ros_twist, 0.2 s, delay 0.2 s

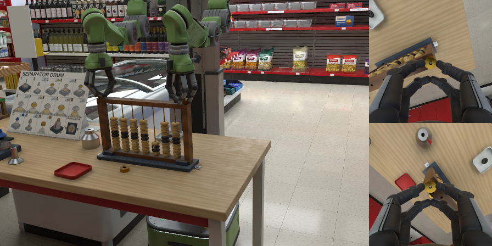R 610 -113 1049, 1 0 -100, -75 66 0, 20, tips 18 -18 146, 18 18 146, -18 6 142, -18 -6 142. L 639 204 1049, 0 0 -100, 49 87 0, 20, tips 17 18 147, 18 -18 146, -18 -6 142, -18 6 143. Base. Camera 1817 651 1372, -89 -33 -31, -34 94 -5

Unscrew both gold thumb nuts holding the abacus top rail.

right_twist: {linear: {x: -0.042, y: -0.002, z: 0.001}, angular: {x: 0.01, y: -0.01, z: 2.25}}
right_gripper: {position: 0.005}
right_thumb: {thumb_x: 0.000, thumb_y: 0.000, thumb_z: 0.000}
right_index: {index_x: 0.000, index_y: 0.000, index_z: 0.000}
right_middle: {middle_x: 0.000, middle_y: 0.000, middle_z: 0.000}
right_ring: {ring_x: 0.000, ring_y: 0.000, ring_z: 0.000}
left_twist: {linear: {x: -0.011, y: 0.041, z: 0.000}, angular: {x: 0.01, y: 0.01, z: 2.24}}
left_gripper: {position: 0.005}
left_thumb: {thumb_x: 0.000, thumb_y: 0.000, thumb_z: 0.000}
left_index: {index_x: 0.000, index_y: 0.000, index_z: 0.000}
left_middle: {middle_x: 0.000, middle_y: 0.000, middle_z: 0.000}
left_ring: {ring_x: 0.000, ring_y: 0.000, ring_z: 0.000}
cmd_vel: {linear: {x: 0.000, y: 0.000}, angular: {z: 0.00}}
